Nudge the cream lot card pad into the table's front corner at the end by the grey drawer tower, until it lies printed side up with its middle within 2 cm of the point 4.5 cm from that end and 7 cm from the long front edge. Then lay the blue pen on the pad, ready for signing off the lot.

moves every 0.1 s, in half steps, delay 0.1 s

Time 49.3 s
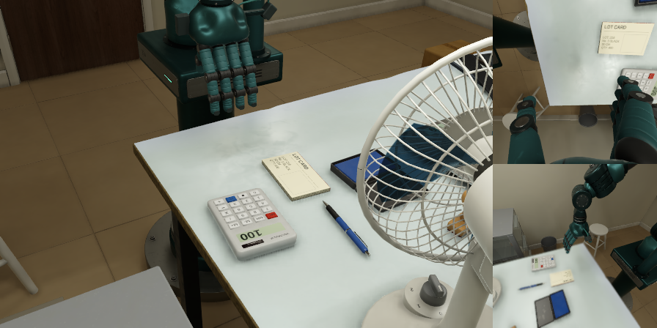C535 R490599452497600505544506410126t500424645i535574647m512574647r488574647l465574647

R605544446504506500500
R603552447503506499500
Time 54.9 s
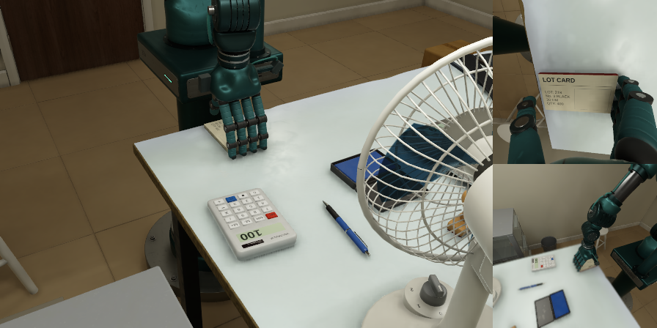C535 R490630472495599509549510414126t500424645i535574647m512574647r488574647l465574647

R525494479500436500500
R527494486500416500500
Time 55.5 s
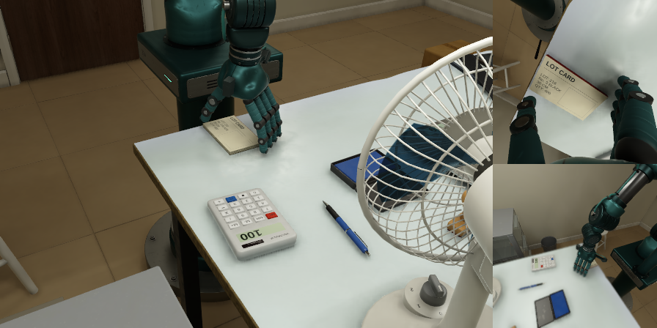C535 R494629470490599503596510475126t500424645i535574647m512574647r488574647l465574647

R464504505499398502500
R461506495499414502500
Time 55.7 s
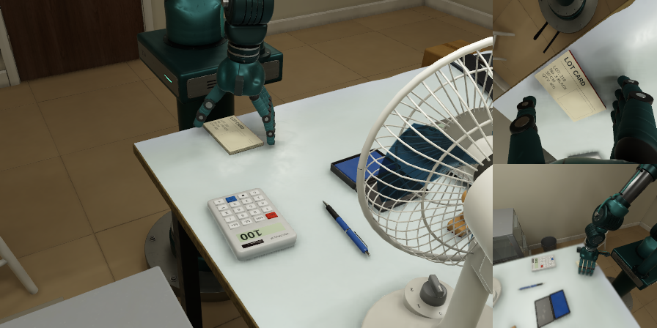C535 R492629471490599499599510512126t500424645i535574647m512574647r488574647l465574647

R459506483500440500500
R459504478500462500500
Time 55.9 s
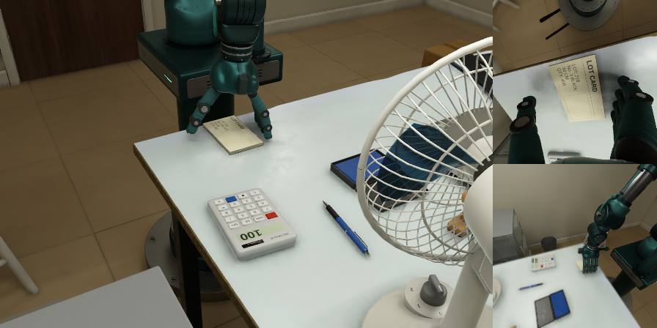C535 R488629470490599496592511538126t500424645i535574647m512574647r488574647l465574647

R455502474500482500500
R446502470
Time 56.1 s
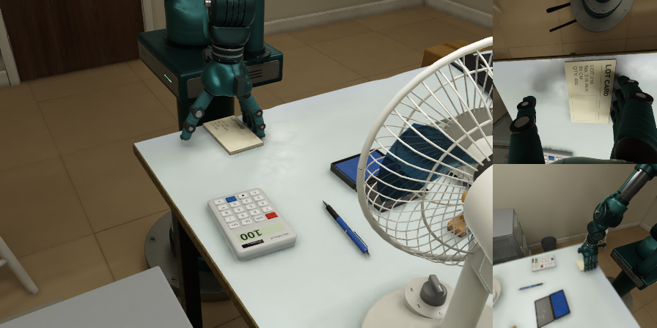C535 R484630468491599495588510547126t500424645i535574647m512574647r488574647l465574647

R431502463
R419500455
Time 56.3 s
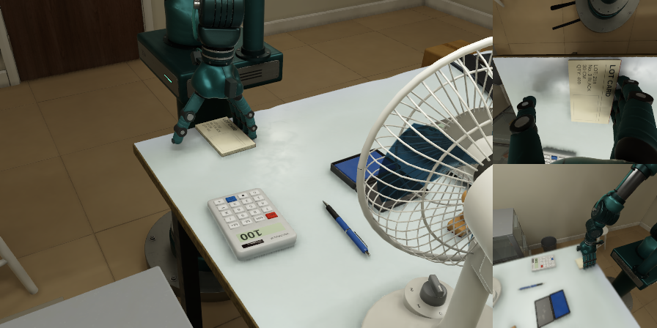C535 R479630465491599495587510549126t500424645i535574647m512574647r488574647l465574647

R410500451
R409500450
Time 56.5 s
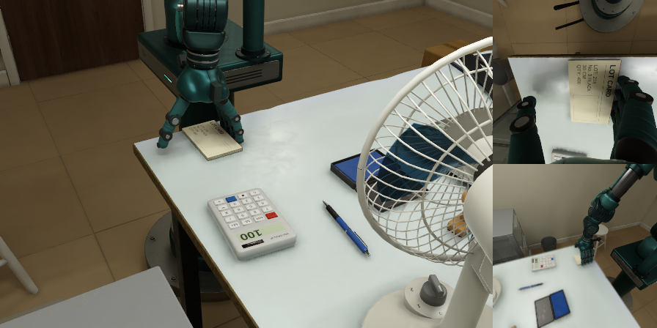C535 R471630461491599495587510549126t500424645i535574647m512574647r488574647l465574647

R419500455
R431500463
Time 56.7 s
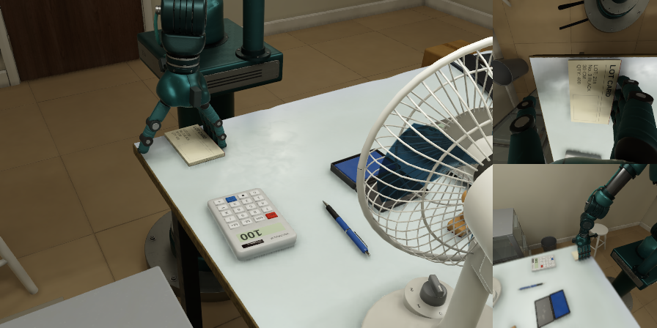C535 R462630456491599495587510548126t500424645i535574647m512574647r488574647l465574647

R451500472
R468498483
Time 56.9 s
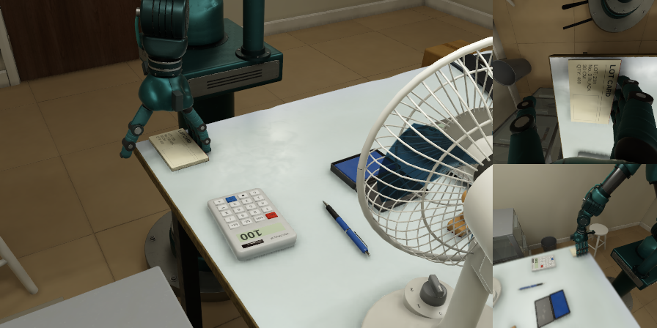C535 R456630453491599495587510548126t500424645i535574647m512574647r488574647l465574647

R490492493
R502482501
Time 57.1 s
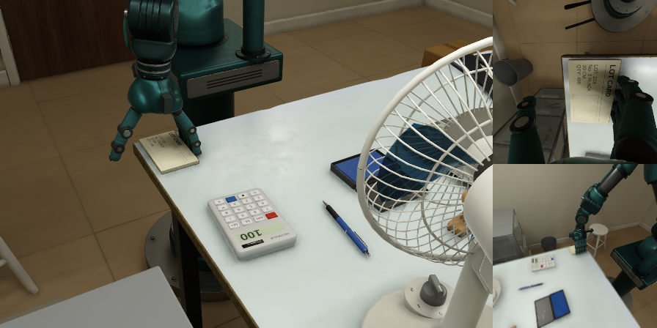C535 R454630452491599495587510548126t500424645i535574647m512574647r488574647l465574647

R510458502500504500500
R513432502501508498500
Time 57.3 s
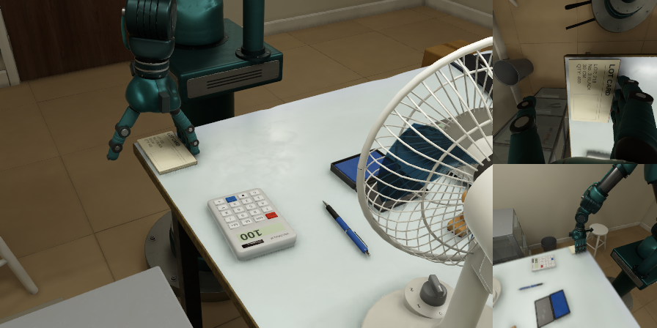C535 R454628452491599495587510548126t500424645i535574647m512574647r488574647l465574647

R518420495503514495500
R520422490504518491500
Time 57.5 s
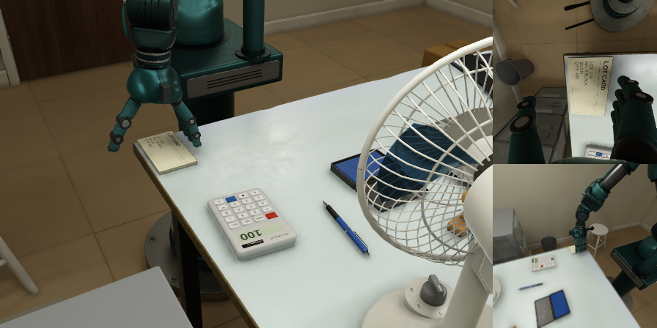C535 R455621452492600495588510546126t500424645i535574647m512574647r488574647l465574647

R516448490506514492500
hold
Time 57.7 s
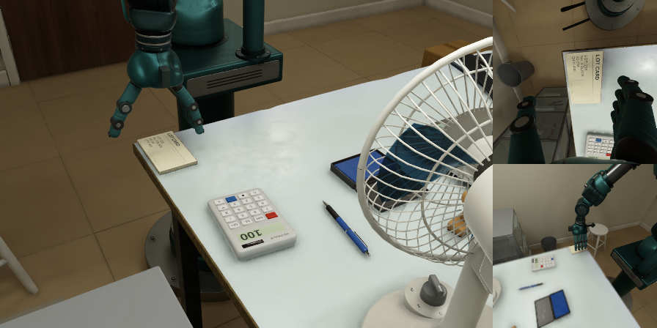C535 R457614451494600497591506540126t500424645i535574647m512574647r488574647l465574647

R503496499501502498500
R500502500
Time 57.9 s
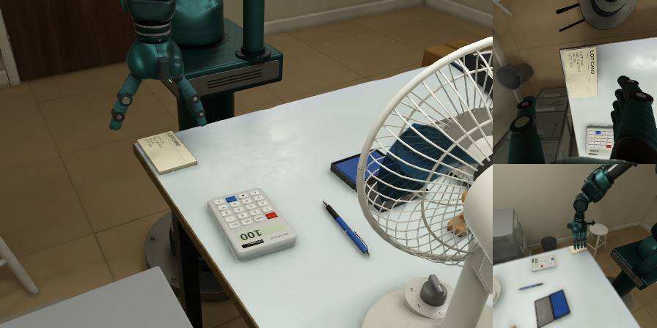C535 R458612451495600499592505539126t500424645i535574647m512574647r488574647l465574647

hold
hold
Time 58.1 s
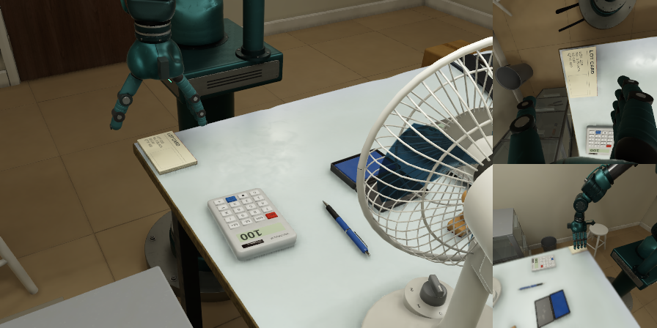C535 R458612450496600498592505539126t500424645i535574647m512574647r488574647l465574647

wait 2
Ri500504498l500504498
Ri500513494l500513494
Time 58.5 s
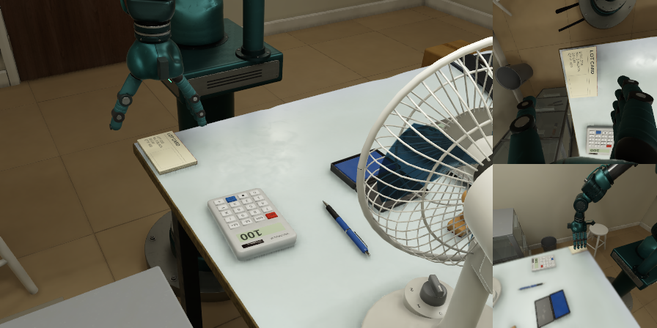C535 R458612451496600498592505539126t500424645i535575646m512574647r488574647l465575646

Ri500519490l500519490
Ri500517490l500517490
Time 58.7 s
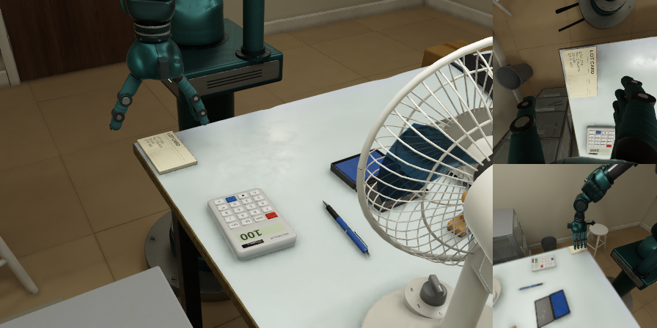C535 R458612451496600498592505539126t500424645i535585642m512574647r488574647l465585642

Ri500513491l500513491
Ri500512491l500512491
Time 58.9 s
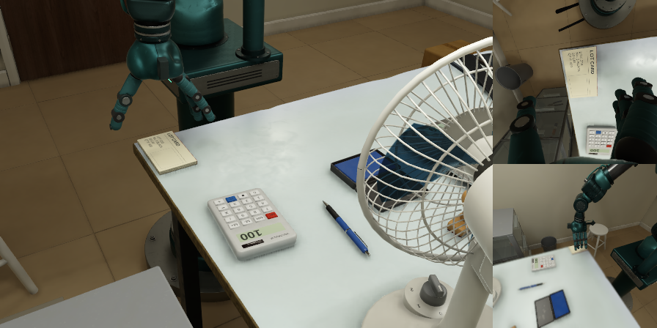C535 R458612451496600498592505539126t500424644i535594636m512574647r488574647l465594636

hold
hold
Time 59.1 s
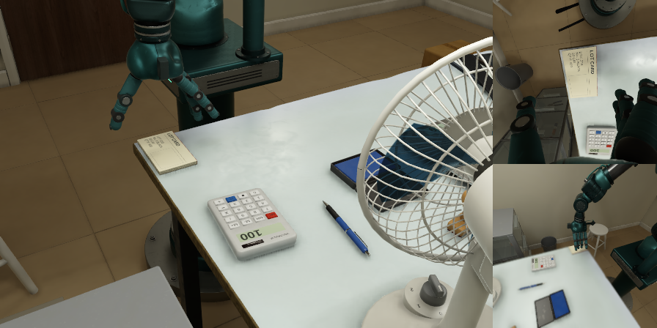C535 R458612451496600498592505539126t500424644i535602630m512574647r488574647l465602630

R519498489t500501500m500499500r500499500
R538498476501500498500t500505500m500495500r500495500
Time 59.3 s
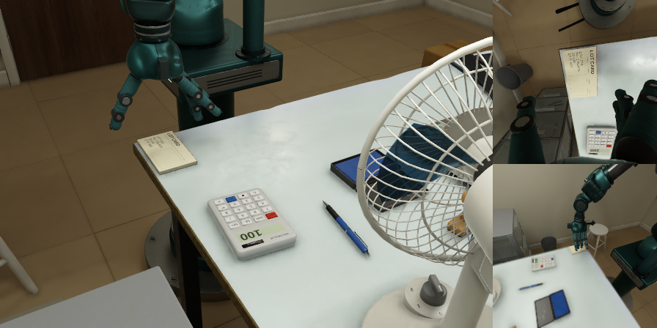C535 R459612450496600498592505539126t500424644i535603629m512574647r488574647l465603629

R564498459503500495500t500508500m500492500r500492500
R578498453503500493500t500510500m500490500r500490500
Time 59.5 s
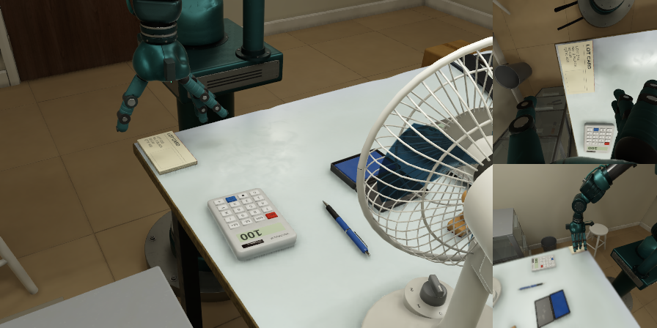C535 R464612447497600499592503539122t500428645i535603629m512569647r488569647l465603629

R587498446503500493500t500510500m500490500r500490500
R589498447503500493500t500509500m500490500r500490500
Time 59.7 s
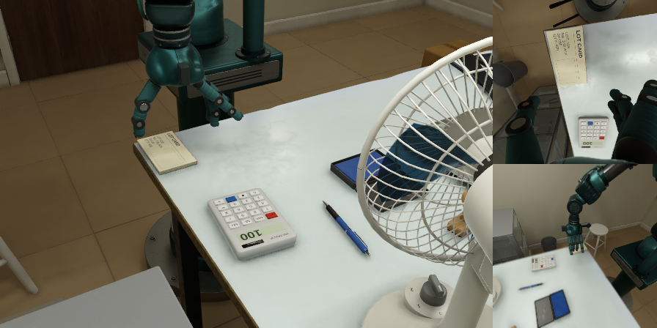C535 R472612442499600500592501539110t500434645i535603629m512562647r488562647l465603629

R590498445503500493500t500508499m500489499r500489499
R587498446502500492500t500507499m500489499r500489499
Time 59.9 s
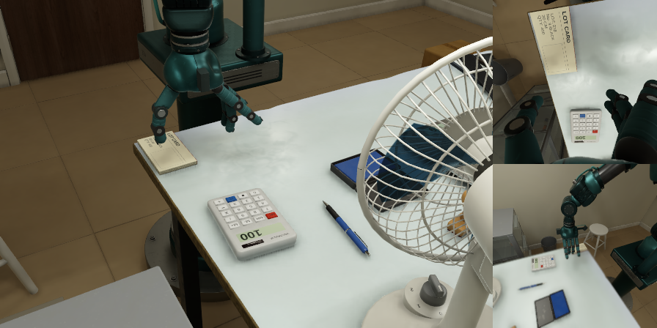C535 R480612437501600501592498538099t500438645i535603629m512556647r488556647l465603629

R588500444502500490500t500506499m500489500r500489500
R587500446502500490500t500507499m500489497r500489497
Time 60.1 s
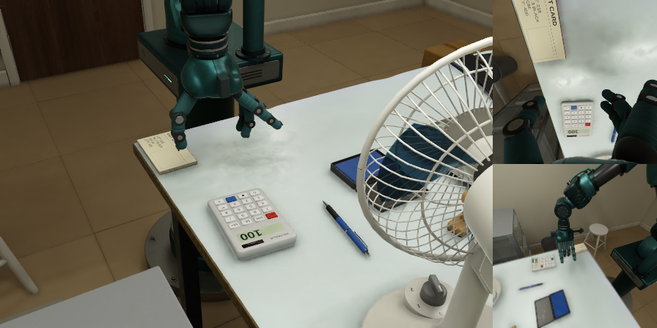C535 R489611432504600502592496538089t500442645i535603629m512549646r488549646l465603629

R588502444504500491500t500508499m500489492r500489492
R590502445502498492500t500509500m500489488r500489488
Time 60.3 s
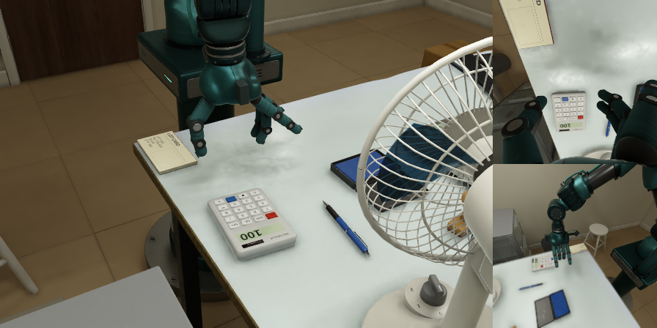C535 R497611427507600503592493538078t500445644i535603629m512541643r488541643l465603629

R588502444502500492500t500510498m500490487r500490487
R590500445502500492500t500511495m500490492r500490492
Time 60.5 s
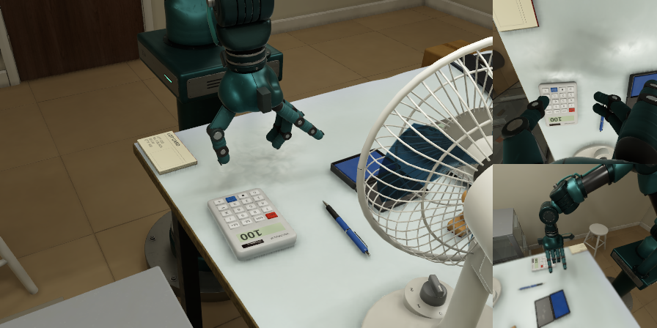C535 R506612421509600504592490539066t500449644i535603629m512534635r488534635l465603629

R588500444503500493500t500511491m500490496r500490496
R590502445502500490500t500510489m500497499r500497499
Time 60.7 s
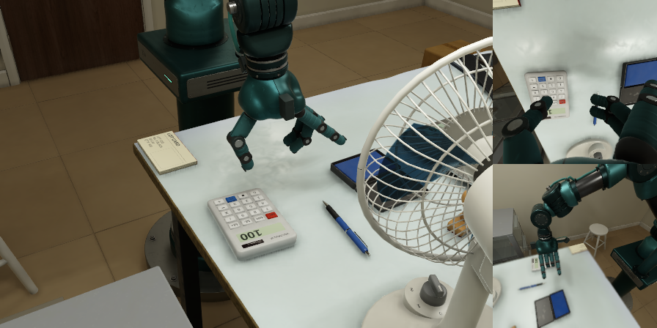C535 R514612416511599505592488538053t500457641i535603629m512528631r488528631l465603629

R587512446502500490500t500509487m500497499r500497499
R585524447502500490500t500509491m500498500r500498500
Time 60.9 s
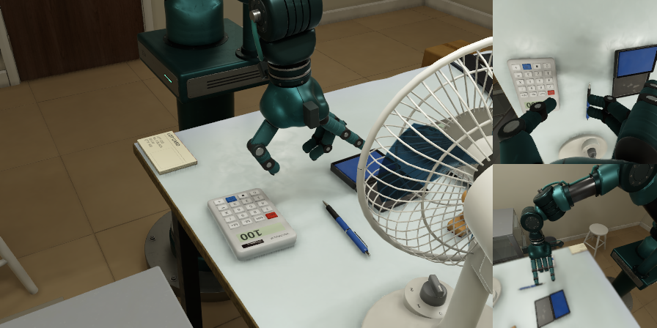C535 R522612411514599506591485538045t500464633i535603629m512527631r488527631l465603629

R578544453t500509495
R566558458501500494500t500499503m500499500r500499500
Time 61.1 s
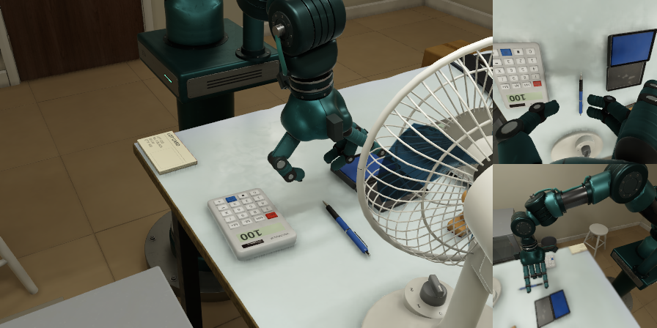C535 R530615406516599507591483538038t500469628i535603629m512525631r488525631l465603629

R550568469t500498503i500498502m500497499r500497499l500498501
R534568479500500496500t500504500i500499500m500499500r500499500l500499500
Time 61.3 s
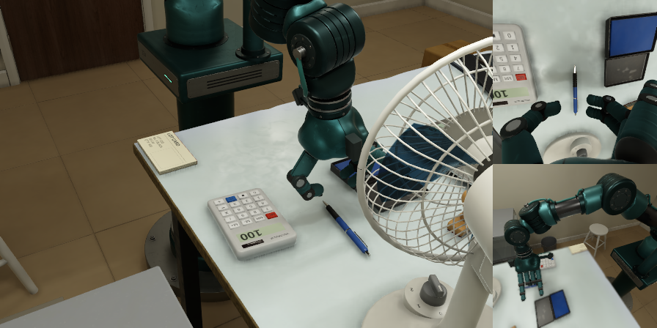C535 R535622403517598508591482538039t500468630i535602629m512525631r488525631l465602630

R519554489l500501499
R510540494i500502498
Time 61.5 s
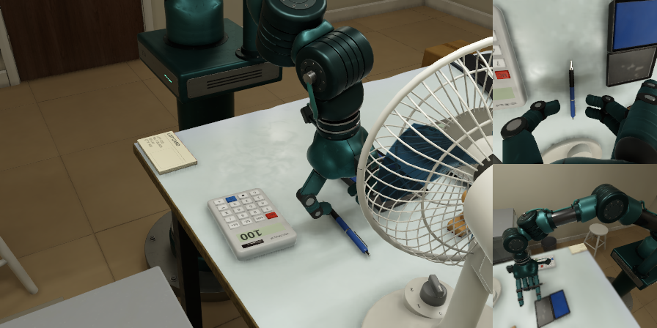C535 R537627402518598508590481538035t500470629i535600632m512524631r488524631l465601630

R504522497i500502498
hold
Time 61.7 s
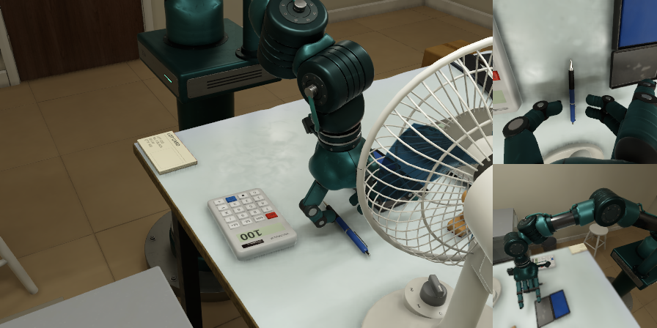C535 R538630402518598508590481538033t500472629i535599632m512524631r488524631l465603629

Ri500504496
Ri500503498
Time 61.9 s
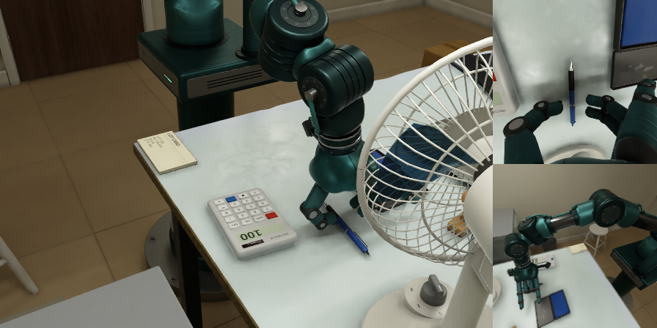C535 R538630402518598507590481538033t500473628i535599633m512524631r488524631l465603629

hold
R500506500t500503500i500503497m500496500r500496500
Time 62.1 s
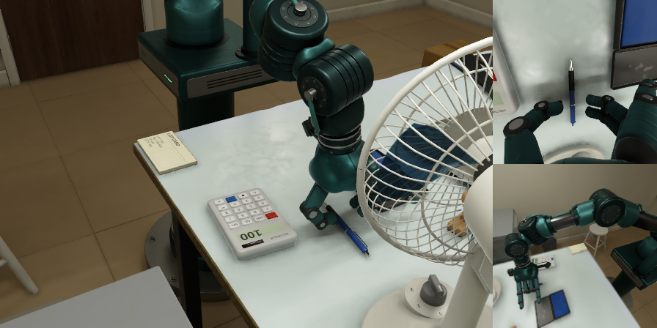C535 R538630402518598507590481538033t500473628i535600631m512524631r488524631l465603629

R501516498t500505500m500495500r500495500
R501524498m500495500r500495500
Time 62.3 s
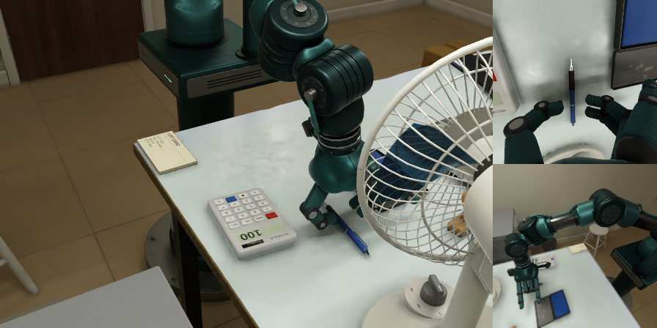C535 R538631402518598507590481538029t500475628i535601630m512521631r488521631l465603629

R501526498t500504500i500501499m500495500r500495500
R500520500t500503500m500495500r500495500
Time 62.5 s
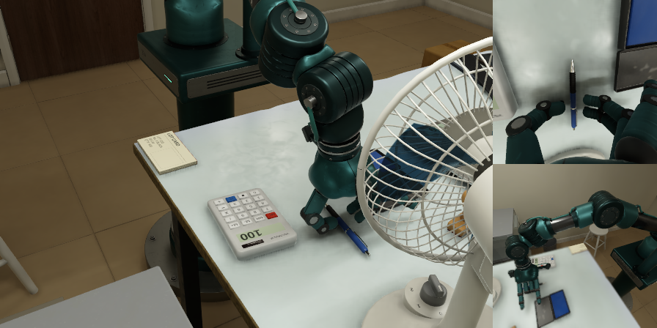C535 R538634401518598507590481538024t500477629i535602629m512519631r488519631l465603629

R500514500t500503500m500495500r500495500
Rt500504500m500495500r500495500
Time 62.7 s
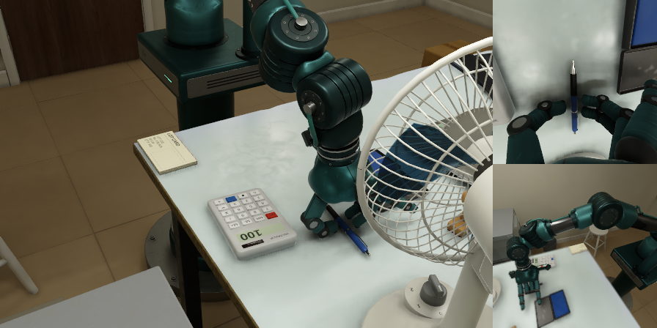C535 R538635401518598507590481538019t500478629i535602629m512516631r488516631l465603629

Rt500504500m500495500r500495500
R500504500t500504500m500495500r500495500
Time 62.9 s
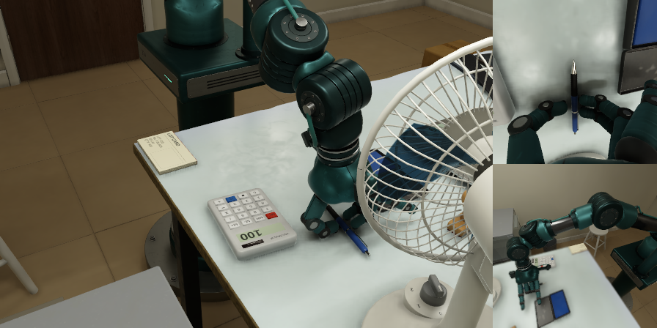C535 R538635401518598507590481538014t500480628i535602629m512513631r488513631l465603629

R500506500t500504500m500495500r500495500
Rt500504500m500495500r500495500
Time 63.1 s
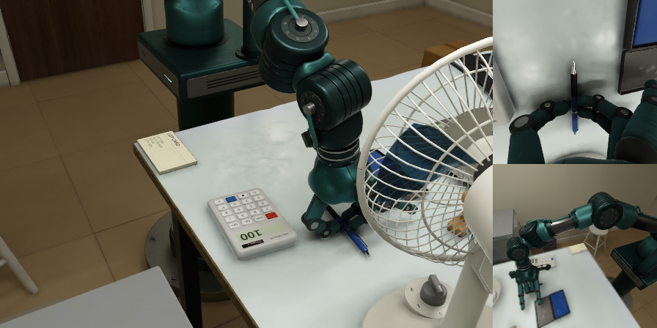C535 R538635401518598507590481538009t500482628i535602629m512510631r488510631l465603629

Rt500504500m500495500r500495500
Rt500504500m500496500r500496500
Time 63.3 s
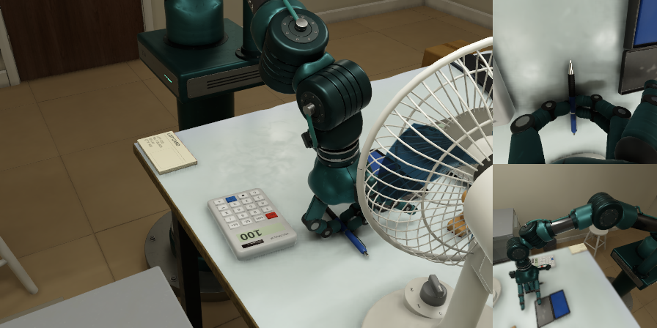C535 R538635401518598507590481538005t500484628i535602629m512507631r488507631l465603629

Rt500501500m500499499r500499499l500499501
Rt500502499i500497503m500498498r500498498l500496503
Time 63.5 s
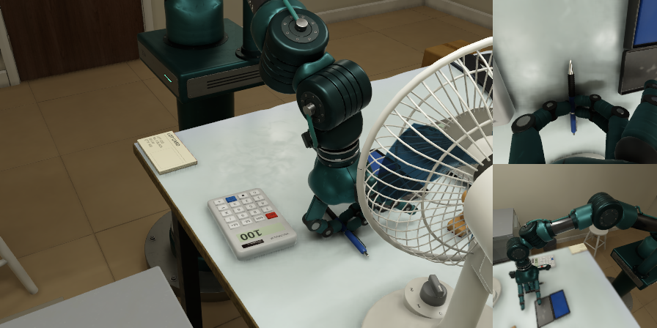C535 R538635401518598507590481538004t500485628i535602629m512507631r488507631l465603629

Ri500494505l500494505
Rt500503498i500494505m500496498r500496498l500494505
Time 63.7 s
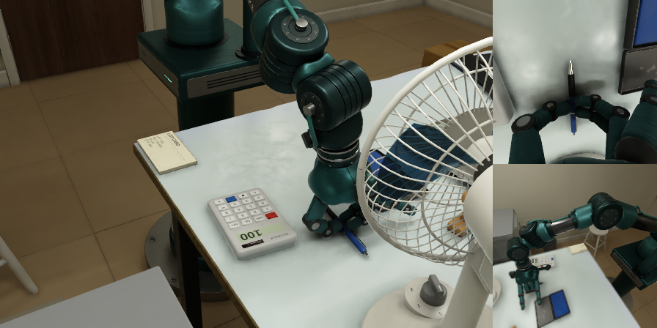C535 R538636401518598507590481538004t500485628i535600631m512507631r488507631l465599632

Rt500503499i500494505l500494505
R499500502i500494505l500494505
